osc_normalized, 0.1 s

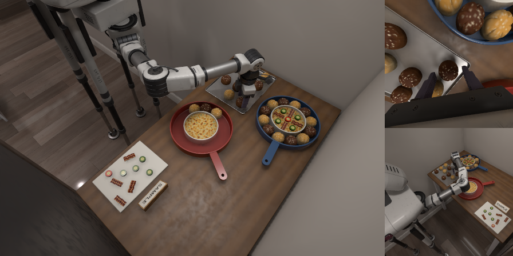R 765 186 43, 1 0 -100, 73 -68 1, 62. Camera 1032 -456 830, -36 40 -84, 75 66 0

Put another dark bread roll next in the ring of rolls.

[0.001, -0.002, -0.012, 0.000, 0.000, 0.000, -0.12]
